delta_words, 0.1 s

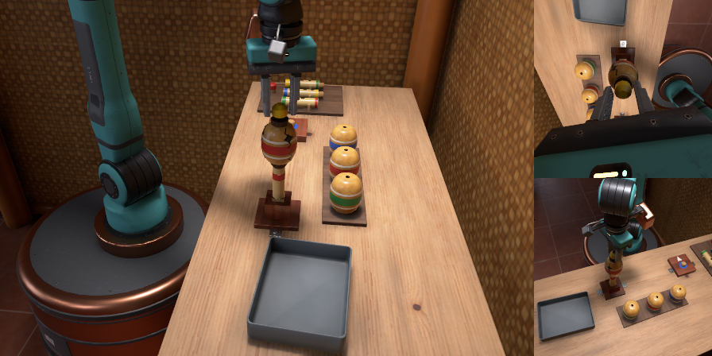R 23 369 761, 0 100 0, -99 0 -13, 36. Camera 616, 0 56 83, 100 0 0

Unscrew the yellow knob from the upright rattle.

R up 1 cw 36
